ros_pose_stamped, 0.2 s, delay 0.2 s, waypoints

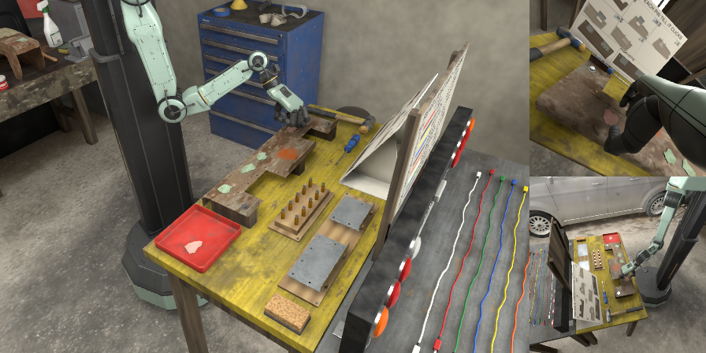R 343 380 880, 0 0 -100, 94 35 0, 28, tips 22 23 129, 22 89 130, 8 52 89, -14 48 80. Base. Camera 1271 -412 1628, -63 46 -63, 59 80 -1
pose: {position: {x: 0.3431, y: 0.3798, z: 0.8801}, orientation: {x: 0.571, y: 0.821, z: -0.002, w: 0.000}}
gripper: {position: 0.0282}
thumb: {thumb_x: 0.0222, thumb_y: 0.0234, thumb_z: 0.1287}
index: {index_x: 0.0222, index_y: 0.0891, index_z: 0.1301}
middle: {middle_x: 0.0080, middle_y: 0.0522, middle_z: 0.0894}
ring: {ring_x: -0.0136, ring_y: 0.0482, ring_z: 0.0796}
base: {forward: 0.0000, left: 0.0000, turn_left: 0.000}

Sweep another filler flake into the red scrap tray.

pose: {position: {x: 0.3399, y: 0.3822, z: 0.8601}, orientation: {x: 0.571, y: 0.821, z: -0.002, w: -0.002}}
gripper: {position: 0.0283}
thumb: {thumb_x: 0.0222, thumb_y: 0.0239, thumb_z: 0.1285}
index: {index_x: 0.0223, index_y: 0.0892, index_z: 0.1300}
middle: {middle_x: 0.0080, middle_y: 0.0522, middle_z: 0.0895}
ring: {ring_x: -0.0136, ring_y: 0.0483, ring_z: 0.0793}
base: {forward: 0.0004, left: 0.0000, turn_left: 0.001}
